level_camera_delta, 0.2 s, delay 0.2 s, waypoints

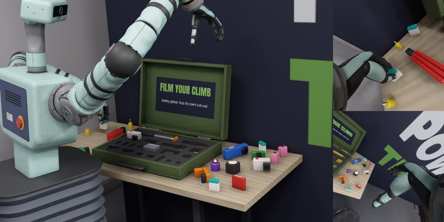R 100 254 1559, 0 100 0, 80 0 61, 81, tips 13 -10 103, 18 89 104, 3 90 105. L -335 716 2295, 0 100 0, -51 -1 -86, 8, tips 13 -29 105, 18 -49 106, 3 -50 105. Base. Camera 780, -2 29 96, 100 6 0

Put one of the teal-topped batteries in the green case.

R501500499500500500500 L520470460495532502492t501486495i500508497m500505498 B500500500
